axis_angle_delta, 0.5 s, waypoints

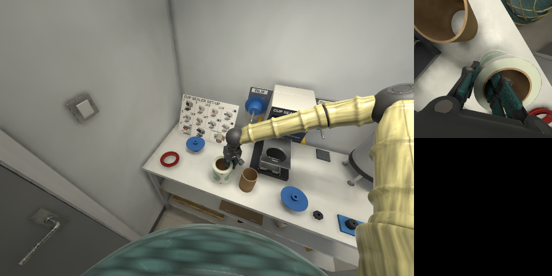R 630 -85 128, 6 0 -100, -27 96 -2, 26. Base. Camera 132 5 844, 70 5 -72, 7 -100 0

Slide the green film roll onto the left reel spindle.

position: 0.4 -1.8 5.3; rotation: 0.55 -0.65 -0.53 34.4; gripper: 0.0
base: 0.0 0.0 0.0
